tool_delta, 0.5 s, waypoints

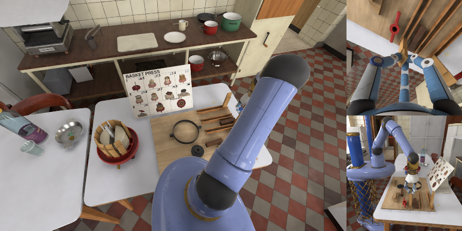R 397 680 506, 0 100 0, -23 0 97, 4, tips 0 -14 147, 5 6 145, -7 6 145. Base. Head -13 54. Camera 833, 0 81 58, 100 0 0

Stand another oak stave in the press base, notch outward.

R511502456500500501496t500516492i488488491m511490492 B500500500
